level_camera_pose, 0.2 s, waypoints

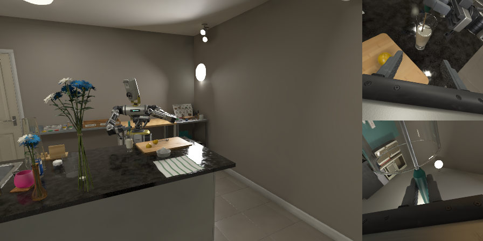R -475 380 1728, 94 -24 -23, 23 0 97, 19. L -415 402 1895, -33 57 -75, -91 0 40, 79. Base. Camera 608, 0 18 98, 100 1 0
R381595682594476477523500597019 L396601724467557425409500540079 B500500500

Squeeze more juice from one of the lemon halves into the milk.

R380595680594476477523500597000
